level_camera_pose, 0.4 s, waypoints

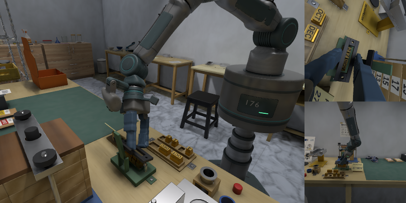R -50 313 387, 3 77 -63, -62 -48 -62, 37. Base. Camera 1157, 1 40 92, 100 -3 0
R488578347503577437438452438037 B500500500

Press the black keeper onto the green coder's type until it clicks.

R487580347503577437438452438027
